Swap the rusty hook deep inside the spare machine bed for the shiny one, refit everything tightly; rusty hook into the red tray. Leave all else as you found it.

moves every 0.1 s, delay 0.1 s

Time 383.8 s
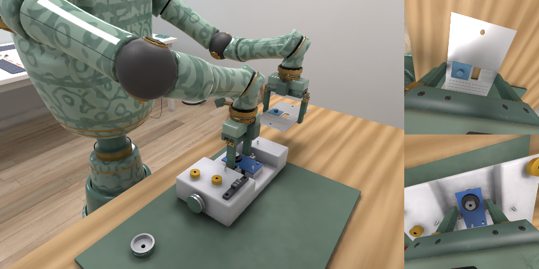C531 R529612408499600501562499579065e482533357 L567600449500600498578499438106e520558505

R500499501500500499476
hold
hold
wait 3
R500490499
R500480499
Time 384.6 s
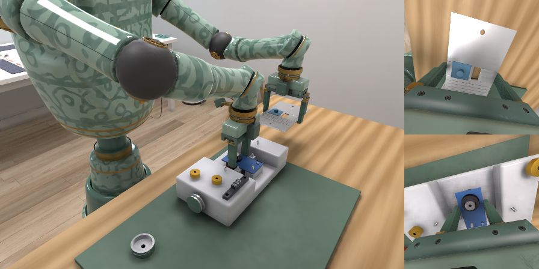C531 R529611408500600501562499579053e482532357 L567600449500600498578499438106e520558505

R500476499
R500477496
R503483487
R507491476
R510497464
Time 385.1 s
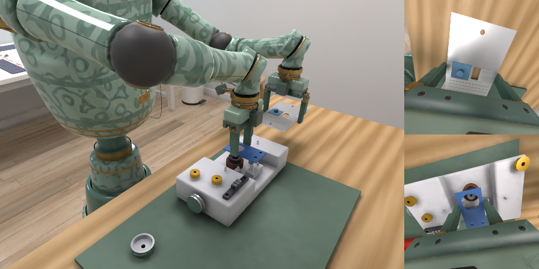C531 R530601405500600501562499579053e482526353 L567600450500600498578499438106e520558505

R513499455
R514500451
R514500449
R513500452
R512502456
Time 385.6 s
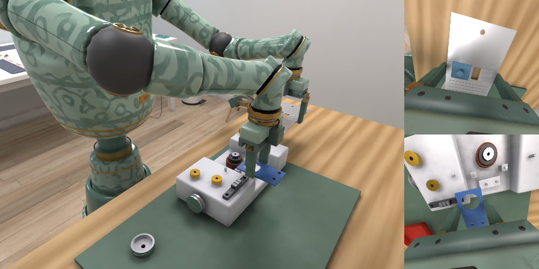C531 R538600378500600502562499579053e475526345 L567600449500600498578499438106e520558505

R510507467
R506514479
R503527491499500500500
R501537498
R499540501
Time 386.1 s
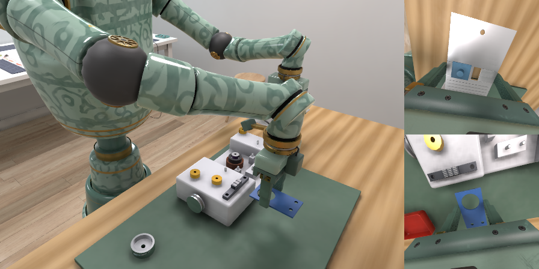C531 R542610365500600501562499579053e475533348 L567600449500600498578499438106e520558505

R499537501
R499527501
R499515501
R499506501
hold
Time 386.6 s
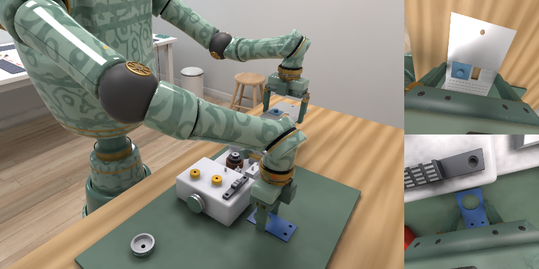C531 R542623366500600501562499579053e476540352 L567600449500600498578499437106e520558505

hold
R499503500500500500512
hold
hold
hold
